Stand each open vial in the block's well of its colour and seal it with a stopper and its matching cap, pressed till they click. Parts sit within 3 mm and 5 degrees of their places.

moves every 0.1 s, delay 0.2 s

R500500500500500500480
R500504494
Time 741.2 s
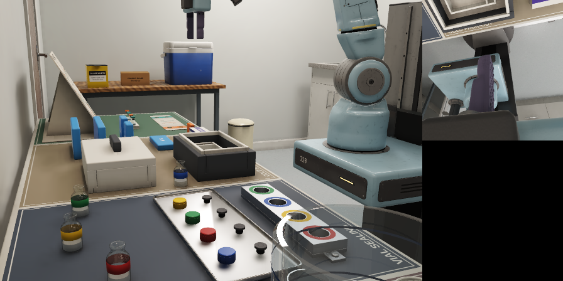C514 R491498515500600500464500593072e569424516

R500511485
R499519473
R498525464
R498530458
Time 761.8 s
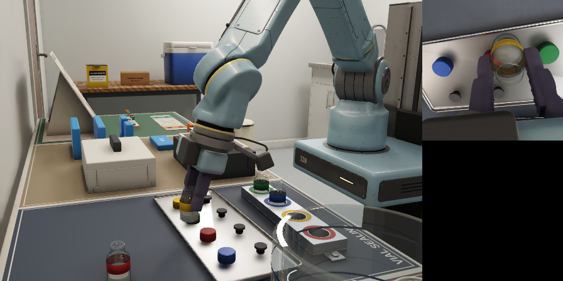C514 R497562400476596488457500590029e547460452

R551497511500504500500
R552497511500503500500
R550498511500503500500
R543500509
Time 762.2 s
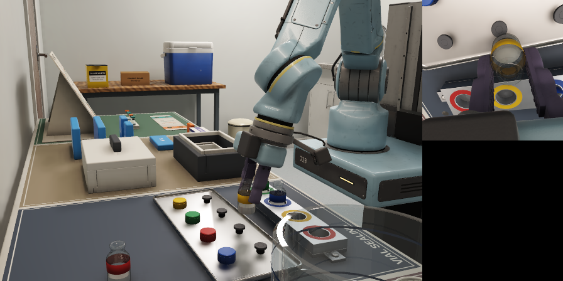C514 R520561405476597490463500593029e563450452

R533503506
R520504504
R508502502
hold
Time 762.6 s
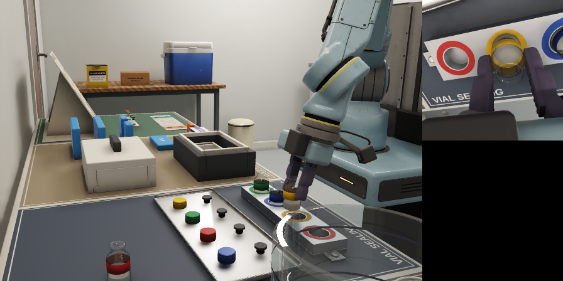C514 R538561409476597491465500594029e578446452

hold
R500505500
R502509500
R501509500
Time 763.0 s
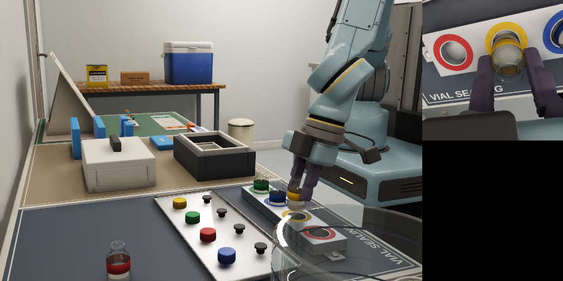C514 R539562409476597491465500594029e578446452

R500508500
R500509500
R500509500
R500507500
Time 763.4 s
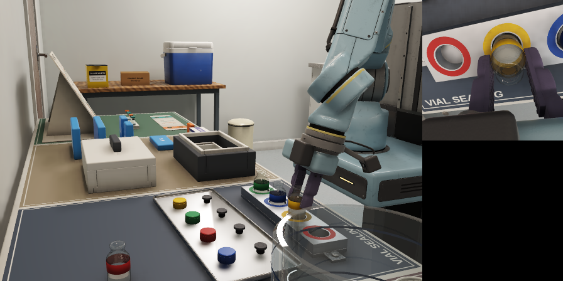C514 R539566409476597491465500594029e578448450

R500505500
hold
hold
hold
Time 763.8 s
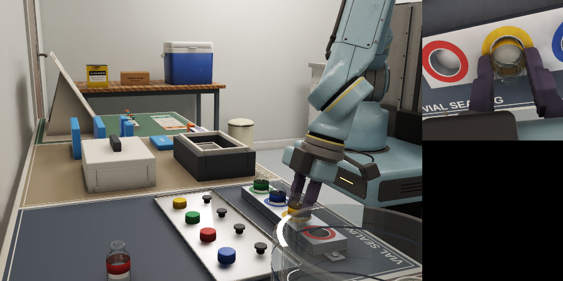C514 R539569409476597491465500594029e577450448

R500500500500500500510
hold
hold
hold
hold
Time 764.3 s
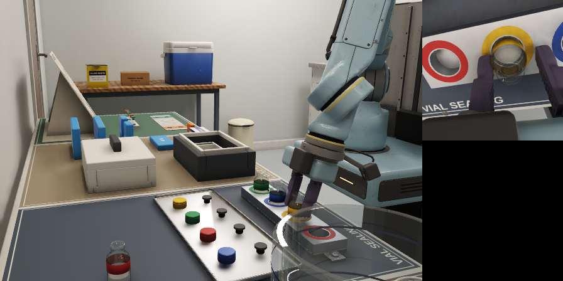C514 R539569409476597491465500594039e577450448

hold
R500489499
R499478495
R490475483500499500500
R478479468500498500504
R470487460500497500500
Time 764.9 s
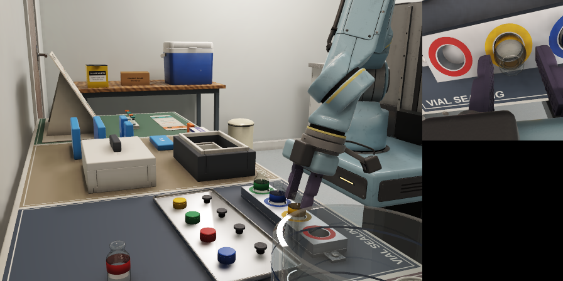C514 R539564409476597491465500594039e578447450

R467493459500496501500
R463496460500495501500
R460496462500494501500
R456495468499494501500
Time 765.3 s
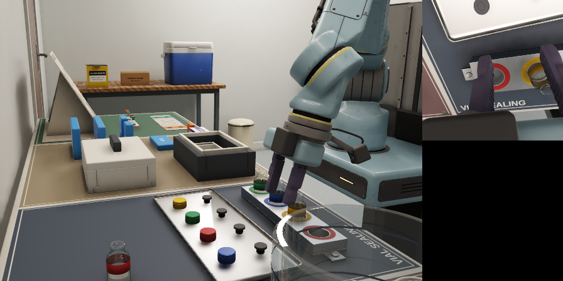C514 R527557393476596490461500592043e571451448

R454495473499494501500
R450496479499495501500
R448497483499495501500
R449499487499496500500
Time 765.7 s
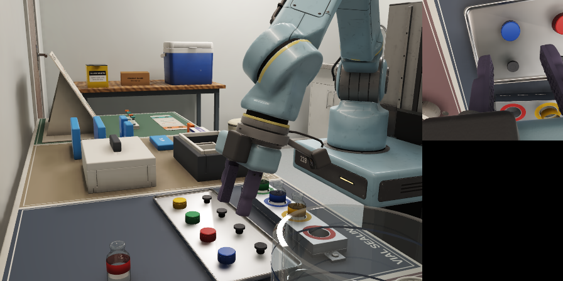C514 R509555378476596487453500588043e558463443

R452503489500497500500
R466510492500498501500
R481514495
R492510497
